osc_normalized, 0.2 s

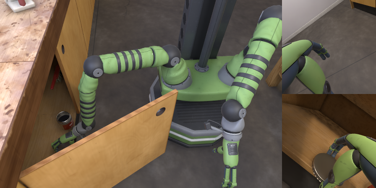R 316 -854 -1, 7 -29 -95, 21 -93 30, 91, tips 14 -14 145, 24 93 144, 6 92 144. L 633 -119 390, 0 0 -100, -100 0 0, 118, tips 15 27 141, 23 -110 144, 6 -110 144. Camera 939 -458 1217, -64 5 -76, 7 100 1

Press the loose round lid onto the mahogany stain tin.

[-0.004, 0.002, 0.165, 0.000, 0.000, 0.000, -0.29, 0.000, 0.000, 0.000, 0.000, 0.000, 0.000, 0.000, 0.000, 0.000, 0.000, 0.000, 0.000, 0.000, 0.000, 0.000, -1.00, 0.000, 0.000, 0.000, 0.000, 0.000, 0.000, 0.000, 0.000, 0.000]
